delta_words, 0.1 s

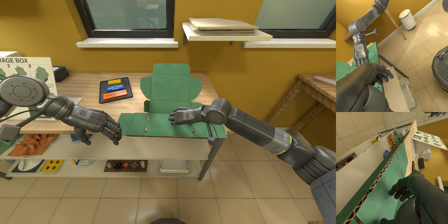R 63 457 405, -4 81 58, -100 -2 -3, 51, tips 15 14 124, 21 80 125, 4 80 125, -12 80 122, -28 82 109. L -220 359 231, 0 100 0, -100 0 -5, 79, tips 15 1 125, 21 -94 125, 4 -94 125, -12 -95 122, -27 -96 107. Base. Head 0 35. Camera 1276, 0 69 72, 100 0 0

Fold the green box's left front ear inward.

R right 2 down 9 near 1 tipnear 1 tipright 1 close 1t500500500i502499500m500500500r500500500l500500500 L right 0 open 1t500500500i500500500m500500500r500500500l500500500 B500500500
